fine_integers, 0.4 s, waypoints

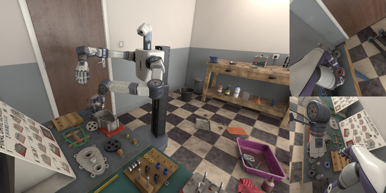R 601 131 1073, 0 0 -100, 27 96 0, 96, tips 15 -12 123, 21 106 124, 4 106 125, -13 107 122, -28 104 102. L 538 220 886, 0 0 -100, -52 85 0, 11, tips 15 -29 125, 15 -67 126, 6 -43 70, -10 -40 62, -21 -39 57. Base. Camera 621 1167 1379, -39 -82 -41, -91 42 1
60050,13133,107271,-4276,-31101,-12,9600,1503,-1207,12306,2110,10568,12423,396,10635,12531,-1254,10673,12161,-2815,10439,10221,53797,21958,88646,-8507,30220,46,1142,1493,-2870,12464,1519,-6679,12575,620,-4345,7050,-976,-4020,6246,-2090,-3909,5652,0,0,0

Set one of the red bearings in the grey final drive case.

60020,13120,107298,-4276,-31106,-16,9600,1492,-1200,12307,2112,10562,12425,393,10631,12533,-1256,10666,12164,-2815,10434,10224,53343,27984,94669,-7431,30542,397,0,1525,-3670,12284,1617,-5861,12395,623,-4350,6632,-972,-4119,5949,-2081,-4033,5392,-5,18,-1
